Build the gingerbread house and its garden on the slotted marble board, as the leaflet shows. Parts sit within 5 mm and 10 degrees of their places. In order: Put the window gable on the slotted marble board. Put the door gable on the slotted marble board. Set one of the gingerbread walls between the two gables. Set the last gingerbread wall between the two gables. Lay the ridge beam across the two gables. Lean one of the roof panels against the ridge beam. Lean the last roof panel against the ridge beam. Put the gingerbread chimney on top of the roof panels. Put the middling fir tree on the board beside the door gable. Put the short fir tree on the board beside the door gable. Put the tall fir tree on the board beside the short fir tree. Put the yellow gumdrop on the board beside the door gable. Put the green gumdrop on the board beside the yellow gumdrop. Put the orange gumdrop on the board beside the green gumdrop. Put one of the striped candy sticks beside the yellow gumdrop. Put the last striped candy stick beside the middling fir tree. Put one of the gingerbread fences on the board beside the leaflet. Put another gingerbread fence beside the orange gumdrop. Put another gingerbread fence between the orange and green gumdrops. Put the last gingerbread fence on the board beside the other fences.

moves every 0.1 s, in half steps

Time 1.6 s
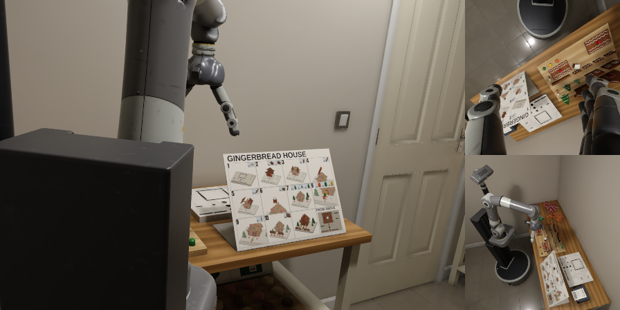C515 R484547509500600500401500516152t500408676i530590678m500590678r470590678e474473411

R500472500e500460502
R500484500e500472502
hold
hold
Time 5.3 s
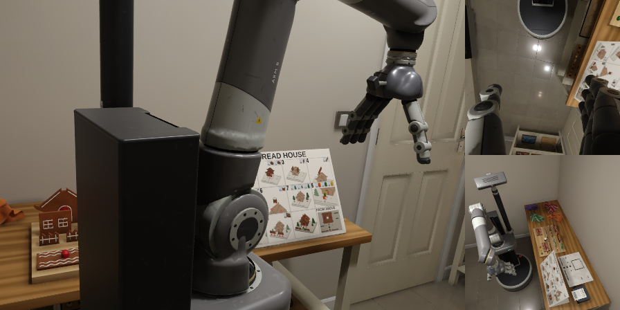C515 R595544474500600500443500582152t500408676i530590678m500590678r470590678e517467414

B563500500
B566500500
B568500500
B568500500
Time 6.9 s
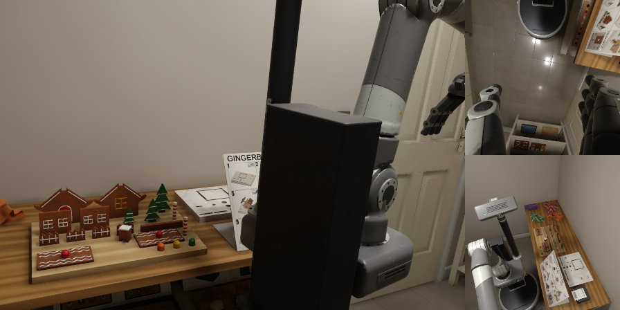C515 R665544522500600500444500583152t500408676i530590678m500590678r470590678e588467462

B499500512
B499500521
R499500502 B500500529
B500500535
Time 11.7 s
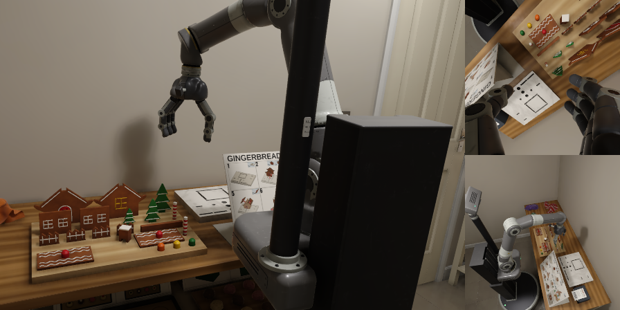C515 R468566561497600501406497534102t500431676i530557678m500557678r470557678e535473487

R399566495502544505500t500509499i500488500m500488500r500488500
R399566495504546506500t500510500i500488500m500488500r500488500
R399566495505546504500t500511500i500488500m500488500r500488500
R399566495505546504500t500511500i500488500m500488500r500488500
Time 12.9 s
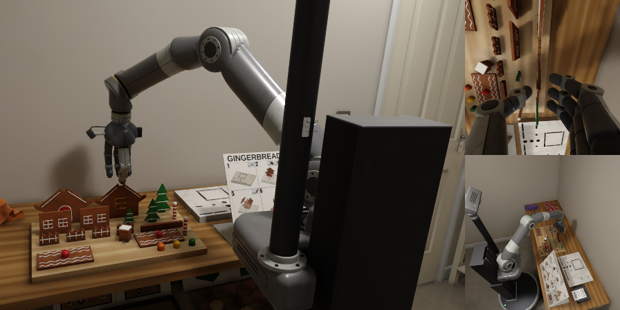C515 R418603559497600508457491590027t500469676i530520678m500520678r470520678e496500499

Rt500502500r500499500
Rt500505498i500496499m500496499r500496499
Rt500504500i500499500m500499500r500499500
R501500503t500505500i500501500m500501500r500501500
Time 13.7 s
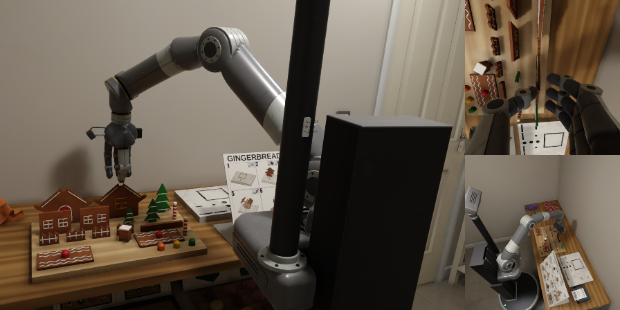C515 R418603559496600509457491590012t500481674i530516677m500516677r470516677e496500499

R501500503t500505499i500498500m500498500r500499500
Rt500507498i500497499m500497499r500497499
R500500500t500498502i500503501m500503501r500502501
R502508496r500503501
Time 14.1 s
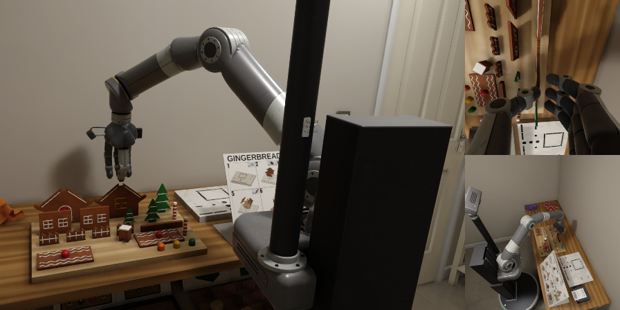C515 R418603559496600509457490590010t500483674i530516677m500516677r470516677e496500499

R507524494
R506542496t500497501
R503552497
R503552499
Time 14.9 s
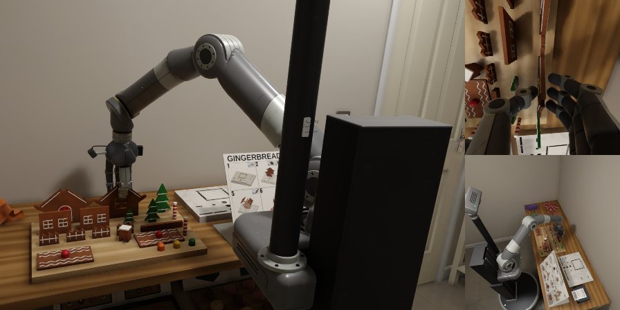C515 R419617558496600508457491590017t500479676i530519678m500519678r470518678e494504501

hold
Rt500506500i500495500m500495500r500496500
hold
Ri500495500m500495500r500496500
Rt500506500i500495500m500495500r500496500
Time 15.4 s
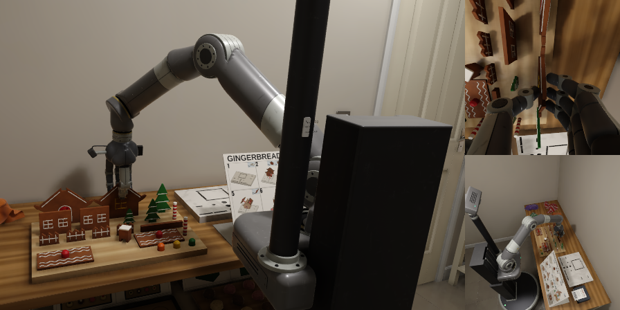C515 R419617558496600509457491590008t500484676i530515678m500515678r470515678e494504501

Rt500506500i500495500m500495500r500496500
Rt500501500i500494500m500494500r500496500
Rt500503499i500498499m500498499r500499500
Rt500508496i500497498m500497498r500498499
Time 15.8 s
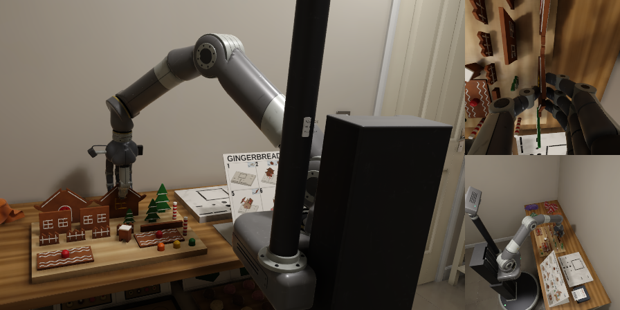C515 R419617558496600509457490590004t500484677i530511679m500511679r470512678e494503501

Rt500513494i500496497m500496497r500496498
Rt500513494i500494497m500494497
Rr500495498
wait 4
R501498498
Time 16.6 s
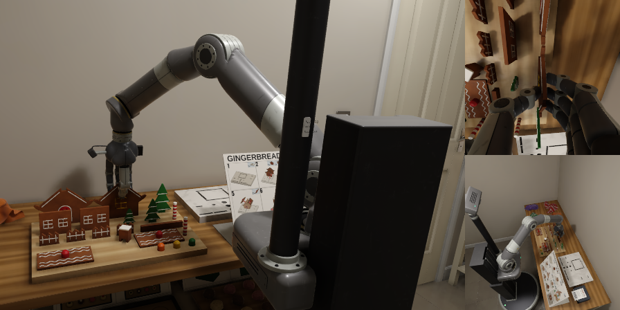C515 R419617558496600509457491590002t500487676i530512678m500512678r470512678e494504501

hold
hold
hold
R500486500
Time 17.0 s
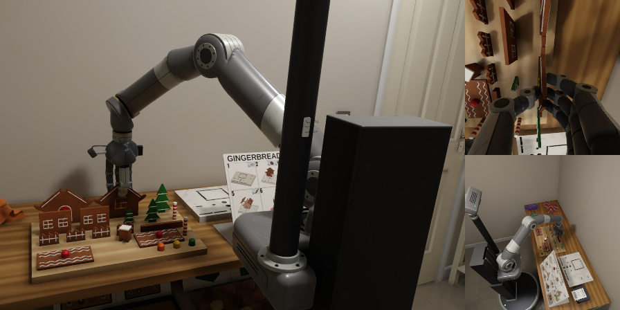C515 R419616558496600508457491590002t500487676i530512678m500512678r470512678e494503500

R500470500
R500462500
R502464501
R505470509
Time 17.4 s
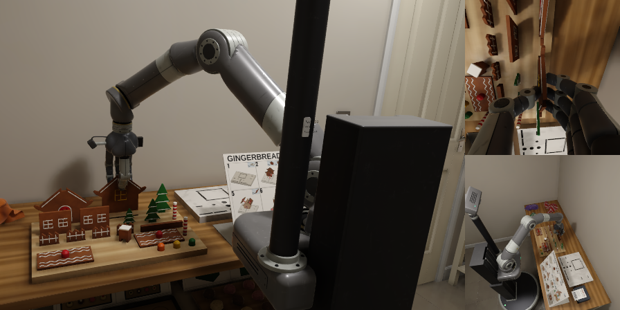C515 R419609558496600509457490590002t500487676i530512678m500512678r470512678e496501499

R511476518
R521484541
R531490563
R543496584500498500500
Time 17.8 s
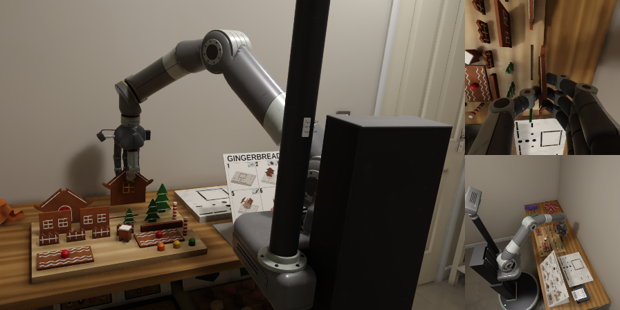C515 R425606569496600509456490589002t500487676i530512678m500512678r470512678e498501503

R551498599
R557498606
R561498607
R568500606502498501500
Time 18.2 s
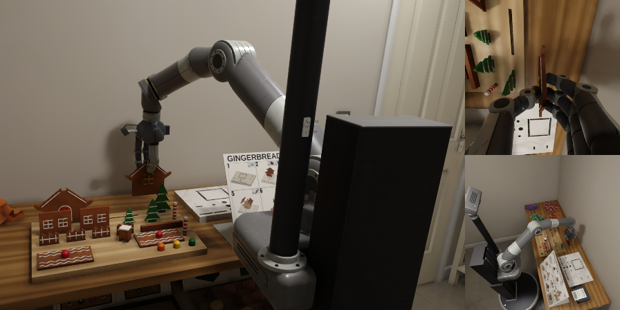C515 R438605592496600508456491589002t500487676i530512678m500512678r470512678e502506514

R575500601
R582498593
R588498587
R594498579502498501500r500494497
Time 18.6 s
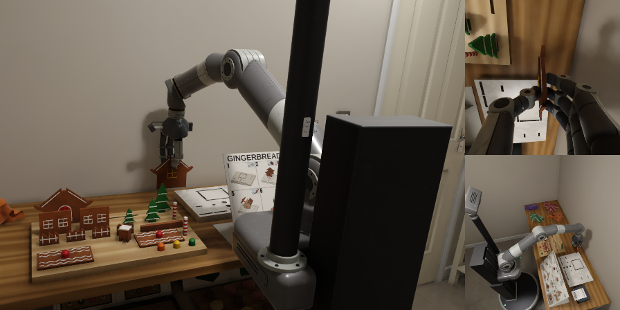C515 R456605613495600509455490589002t500487676i530512678m500512678r470512678e510511525

R600500570
R604498566502500501500
R600500560502500501500
R586504548
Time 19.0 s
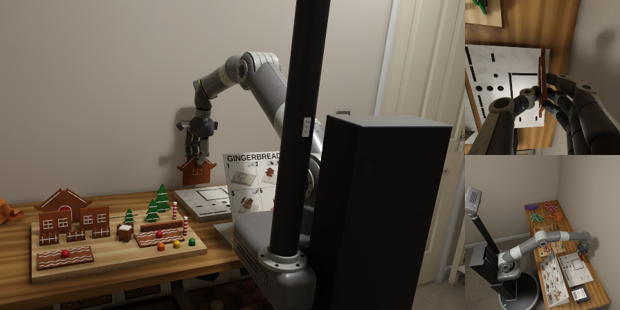C515 R479606627495599510454489588002t500487676i530512678m500512678r470512677e520513532

R568510538
R544516525
R523518513
R508510506
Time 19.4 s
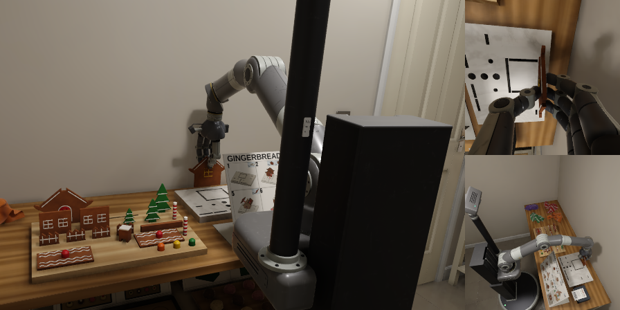C515 R487609632495599510454489588002t500487676i530512678m500512678r470512677e525515536

hold
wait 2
R500500500
R504504502
R507506503
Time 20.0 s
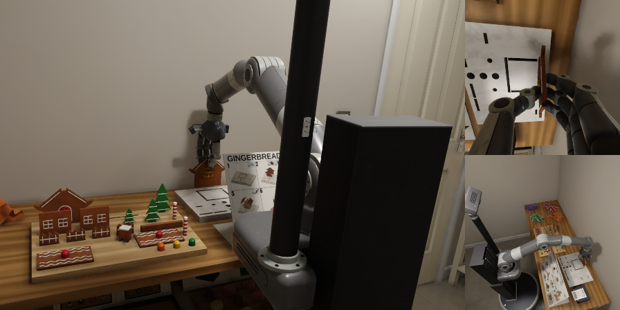C515 R488609632495599510454489588002t500487676i530512678m500512678r470512677e525515536

R507508503
R505508503
R505508503499502502500
R505508503
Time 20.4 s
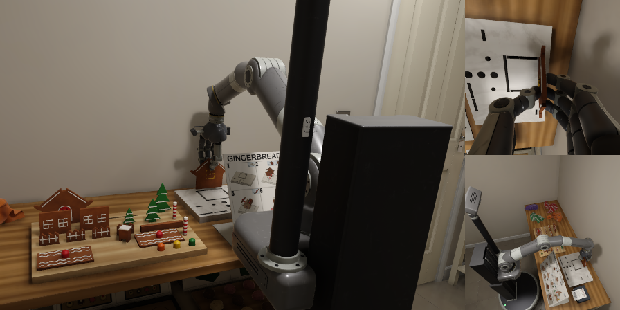C515 R489611633494599510455489588002t500487676i530512678m500512678r470512677e526516537

R502508501
R500510500
R500510500
R500510500
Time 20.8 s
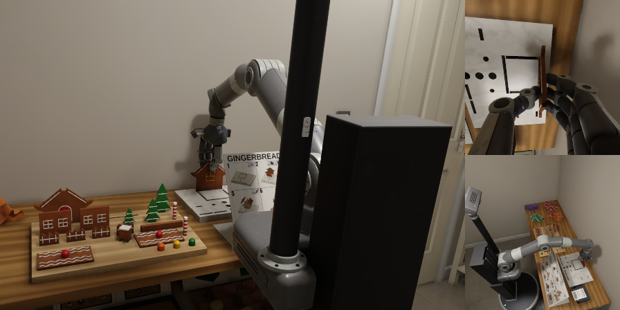C515 R489614633494599510455489589002t500487676i530512678m500512678r470512677e526517537

R500510500
R500510500
R500510500
R500510500
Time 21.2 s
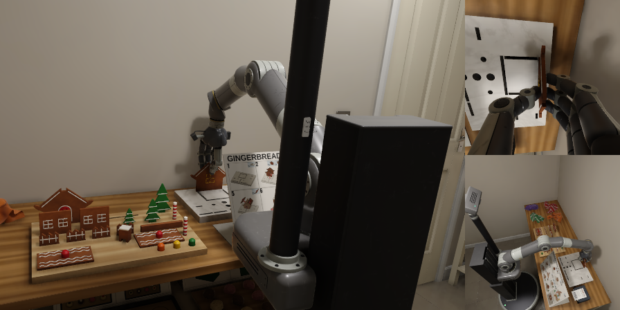C515 R489616633494599510455489589002t500487676i530512678m500512678r470512677e526518538

R501508498
hold
hold
hold
Rt500509496i500496498m500495498r500496498
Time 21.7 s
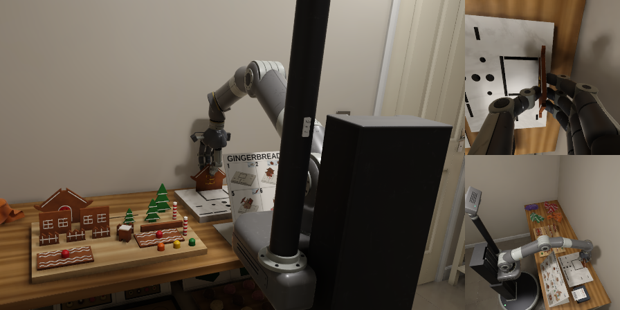C515 R489617633494599510455489589002t500487676i530512678m500512678r470512677e526518538

R500502500t500504499i500498500m500498500r500498500
Rt500499500i500501500m500501500r500501500
Rt500498500i500502500m500502500r500502500
Rt500497500i500503500m500503500r500503500
Rt500496500i500504500m500504500r500504500
Rt500494500i500505500m500505500r500505500
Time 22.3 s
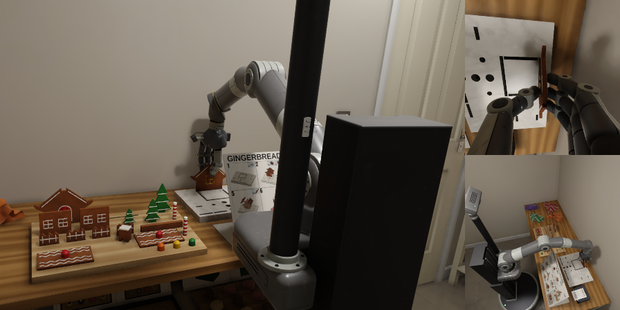C515 R489617633494599510455489589009t500483676i530515678m500515678r470516678e526518538

Rr500503501
hold
hold
R500498500
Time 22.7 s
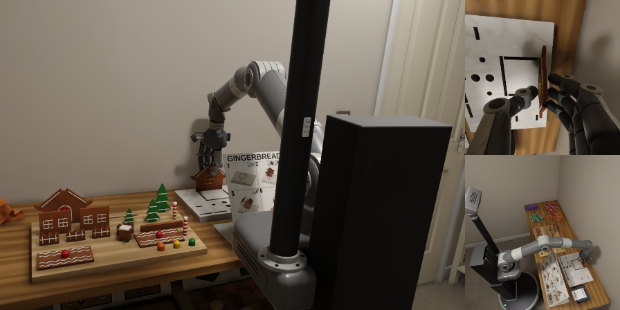C515 R489617633494599510455489589017t500479676i530519678m500519678r470519678e526518538

R500482500
R500462500
R500450500
R500448500
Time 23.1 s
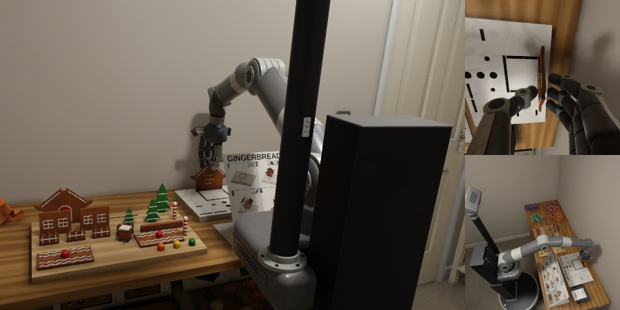C515 R489610633494599510455488588017t500479676i530519678m500519678r470519678e526516537

R493458492500500500500
R481468484
R462472467
R445470452497500501500
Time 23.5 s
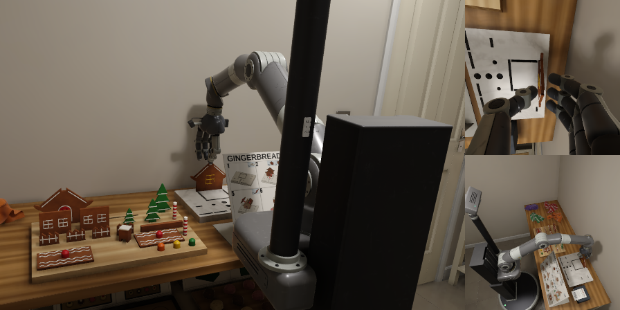C515 R485602629494599510455488588017t500479676i530519678m500519678r470519678e525511533

R429464439498500504500
R418464429498502504500
R414464423497502503500
R413464422497500503500
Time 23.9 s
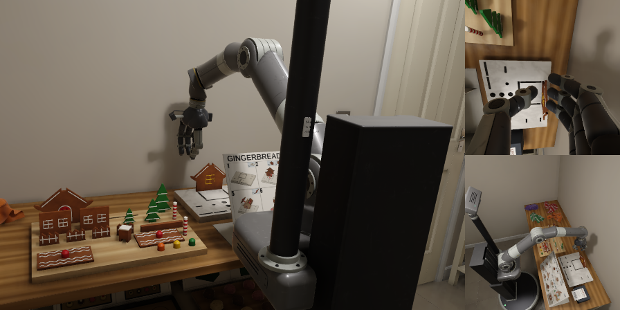C515 R467594614491599509456488589017t500479676i530519678m500519678r470519678e520503524

R410466423497500503500
R410468423497500503500
R409476420497500503500
R409482420496500505500
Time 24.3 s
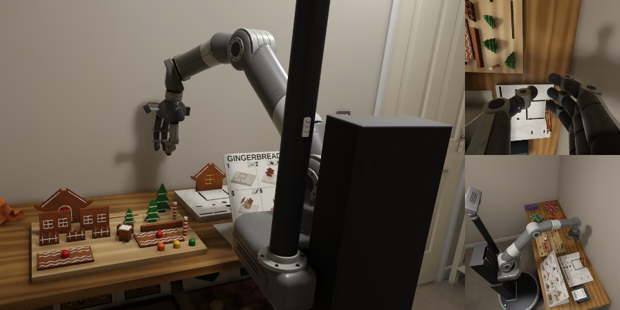C515 R447588597489599507456489589017t500479676i530519678m500519678r470519678e513498515

R411488421
R409494420498500504500
R407500420497500505500
R409506420
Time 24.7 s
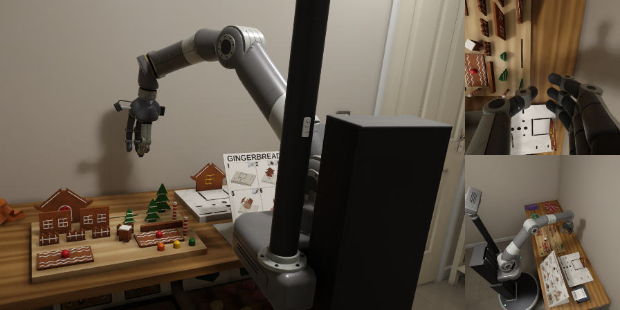C515 R427586579486599505457489590017t500479676i530519678m500519678r470519678e506498508

R409514420498500504500
R409520420497500505500
R409524420497500505500
R411528421496500505500
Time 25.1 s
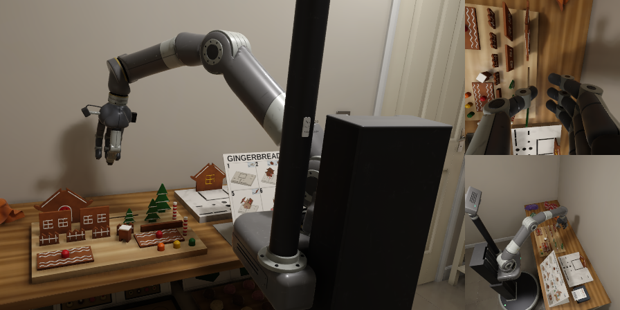C515 R406590561484599503457490590017t500479676i530519678m500519678r470519678e496502503

R412528424
R414528425497502505500
R425528434
R440528448498500504500
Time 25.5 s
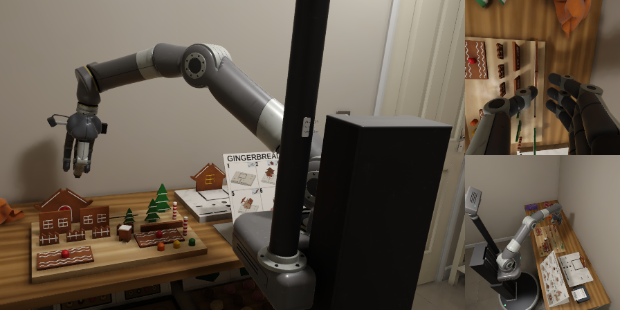C515 R387597545482598502458491590017t500479676i530519678m500519678r470519678e486511498

R461528466
R478526481
R491514491501500503500
hold
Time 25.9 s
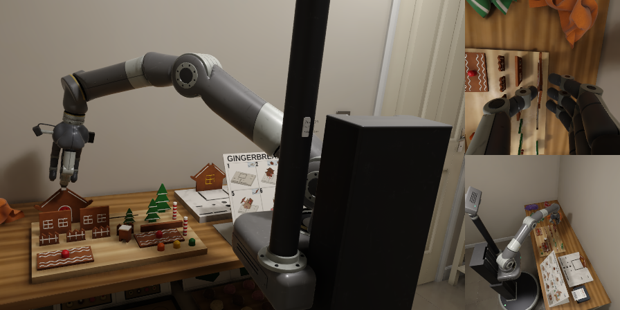C515 R381602539481598501458491590017t500479676i530519678m500519678r470519678e482515496

hold
R502500501
hold
hold
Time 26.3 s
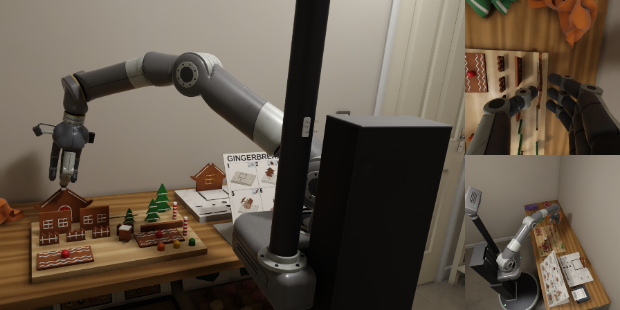C515 R381602539480598501458490590017t500479676i530519678m500519678r470519678e482515496

R500518500
R499538502
R499554502
R500556500
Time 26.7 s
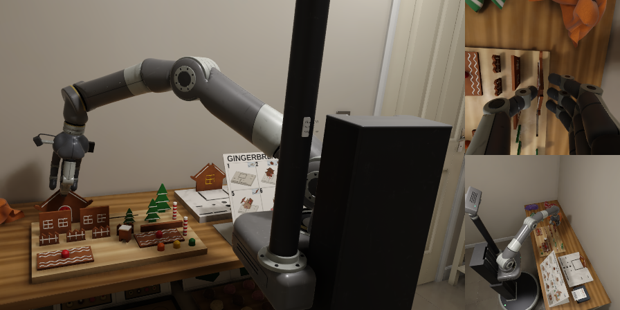C515 R381609540481598501458491590017t500479676i530519678m500519678r470519678e481518497

R501544498
R500530500
R500516500
hold
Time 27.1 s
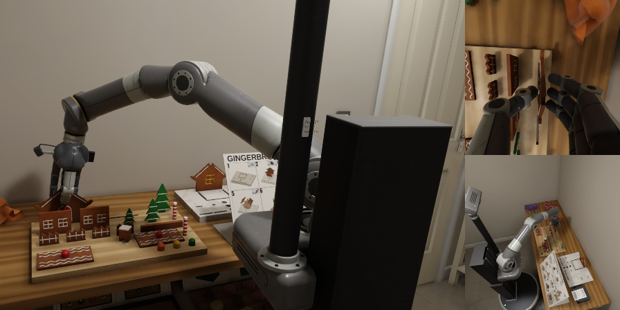C515 R381617540480598501458490590017t500479676i530519678m500519678r470519678e480520498

hold
Rt500505500i500496500m500496500r500495500
Rt500506500i500495500m500495500r500494500
Ri500495500m500495500r500494500
Rt500506500i500495500m500495500r500494500
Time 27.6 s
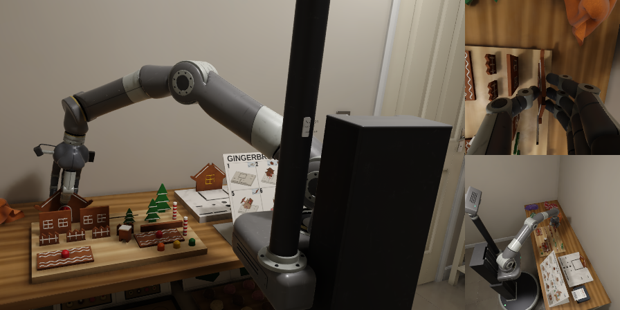C515 R381617539480598501458490590008t500483676i530515678m500515678r470514679e480520498

Rt500506500i500495500m500495500r500494500
Rt500501500i500495500m500495500r500499500
Rt500502499i500499500m500499500r500497499
Rt500507497i500498499m500498499r500495498
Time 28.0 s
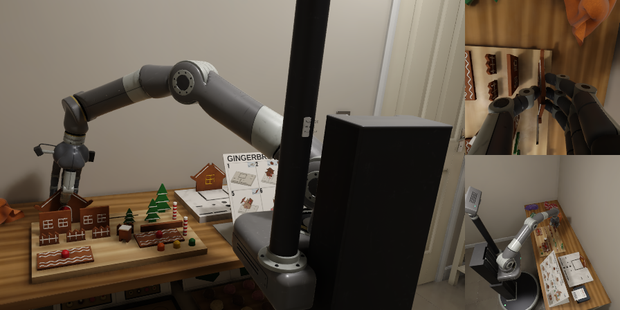C515 R381617539480598501458490590004t500484677i530512679m500512679r470512679e480520497

Rt500512495i500496498m500496498r500493497
Rt500514494i500494497m500494497r500492497
hold
Ri500494497r500492497
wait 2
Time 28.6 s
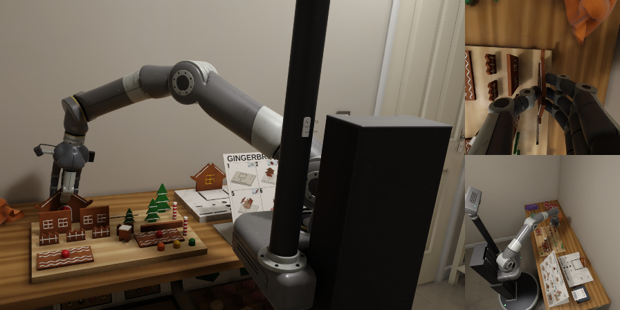C515 R381617539480598501458490590002t500486676i530512678m500511678r470511679e480520497

R500484500
R500470500
R502464501
R502466501
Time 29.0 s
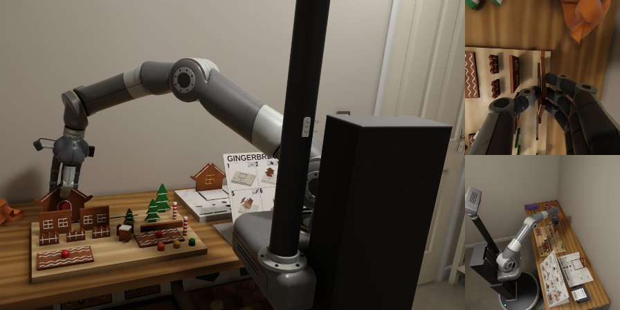C515 R381612540480598502458490590002t500486676i530512678m500511678r470510679e481518497

R506470505
R514474513
R531482528
R548490544
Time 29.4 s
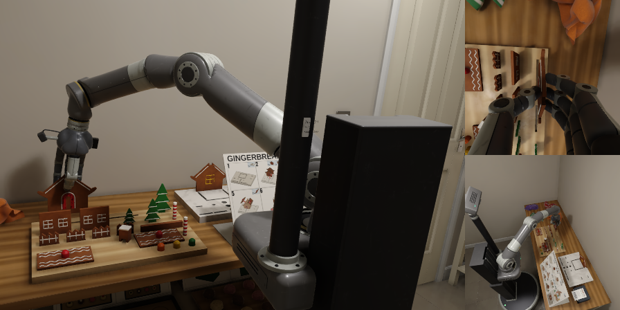C515 R384606543480598502458490590002t500486676i530512678m500511678r470510679e483514498

R564494561
R578496574500498500500
R587498580
R590500581
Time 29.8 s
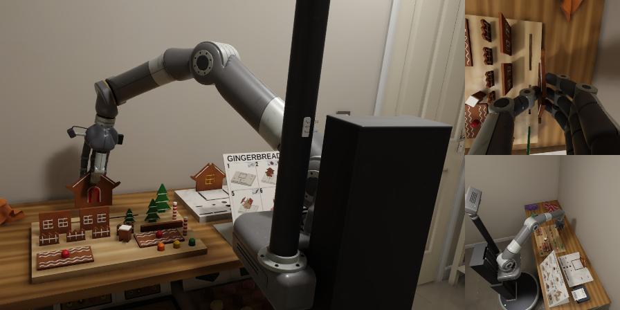C515 R401606558480598502457490590002t500486676i530512678m500511678r470510679e493508505

R591500580
R592498578
R596498573
R600498569500498500500
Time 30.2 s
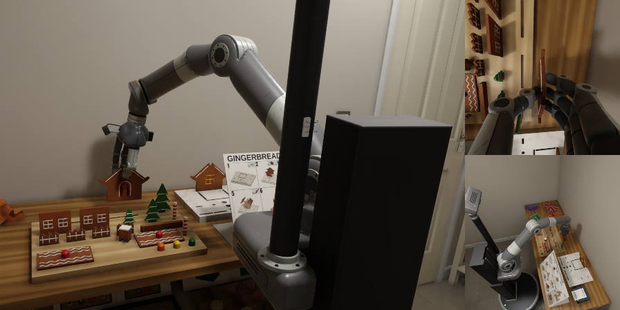C515 R422606575480598501457490590002t500486676i530512678m500511678r470510679e504503512

R605500564
R606500562
R606498556
R610498553
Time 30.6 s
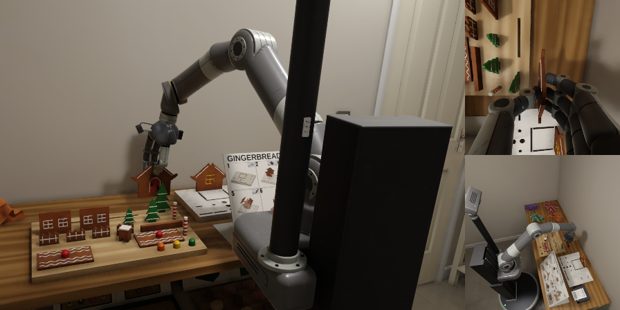C515 R442606587479598501457490589002t500486676i530512678m500511678r470510679e516499518

R612498548
R614500544
R613500541501498498500
R613500541
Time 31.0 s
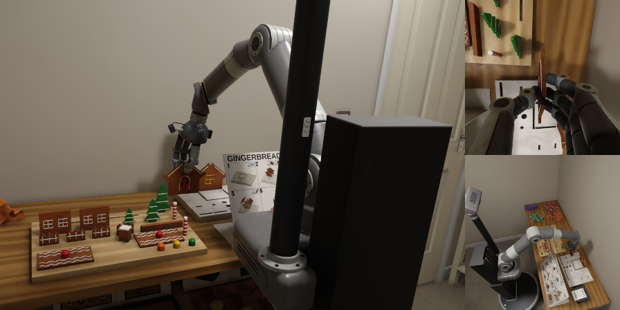C515 R470606599480598502456489589002t500486676i530512678m500511678r470510679e529495521

R611498541500500500500
R607500536
R592506529
R572510525
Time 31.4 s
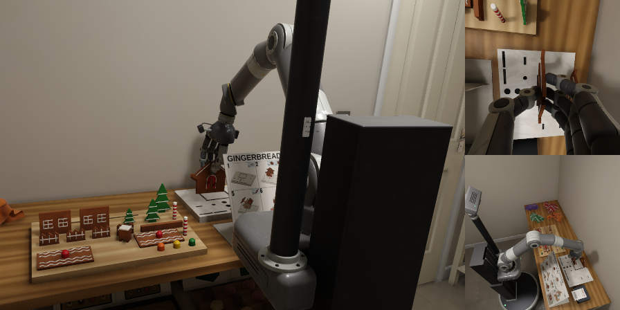C515 R493606607479598502456489589002t500486676i530512678m500511678r470510679e539494523

R545516517
R524518509
hold
R502502501
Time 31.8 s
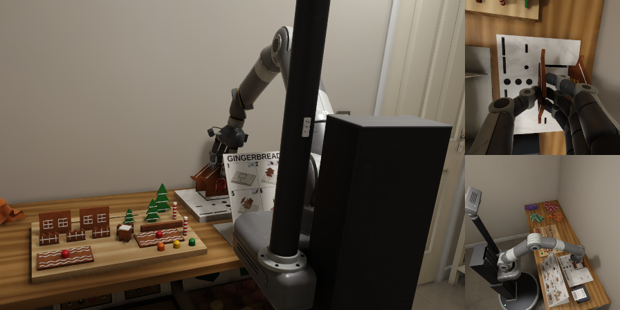C515 R500609609479598502456489589002t500486676i530512678m500511678r470510679e542495525

hold
hold
hold
R501502503500498500500
